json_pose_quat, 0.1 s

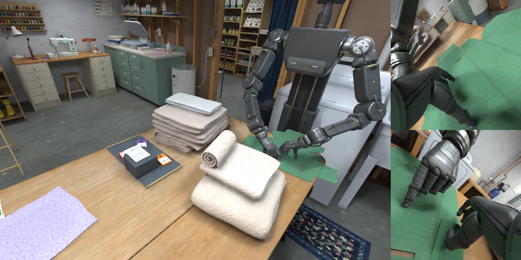R 473 72 17, 5 22 -97, 22 95 23, 21, tips 16 16 91, 14 63 91, 5 37 62, -8 34 55, -18 33 50. L 372 117 11, 0 -2 -100, -11 99 -2, 61, tips 13 12 103, 13 -86 104, 5 -37 63, -8 -33 56, -18 -32 50. Base. Camera 1342 330 654, -63 -59 -51, -70 71 3
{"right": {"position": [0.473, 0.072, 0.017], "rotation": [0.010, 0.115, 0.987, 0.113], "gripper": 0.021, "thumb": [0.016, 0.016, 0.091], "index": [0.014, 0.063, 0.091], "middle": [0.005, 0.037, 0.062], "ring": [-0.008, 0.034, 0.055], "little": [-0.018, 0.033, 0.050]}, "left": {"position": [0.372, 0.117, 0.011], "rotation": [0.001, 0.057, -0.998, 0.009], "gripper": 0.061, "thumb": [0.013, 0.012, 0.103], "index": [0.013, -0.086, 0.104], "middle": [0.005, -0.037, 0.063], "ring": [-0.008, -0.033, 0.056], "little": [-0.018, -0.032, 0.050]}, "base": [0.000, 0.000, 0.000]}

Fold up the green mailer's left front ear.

{"right": {"position": [0.474, 0.075, 0.001], "rotation": [0.012, 0.116, 0.987, 0.113], "gripper": 0.022, "thumb": [0.013, 0.015, 0.092], "ring": [-0.008, 0.034, 0.056]}, "left": {"position": [0.370, 0.118, -0.001], "rotation": [0.003, 0.054, -0.999, 0.003], "gripper": 0.046, "thumb": [0.009, -0.001, 0.106], "index": [0.014, -0.075, 0.107], "middle": [0.005, -0.036, 0.063], "little": [-0.018, -0.032, 0.051]}}
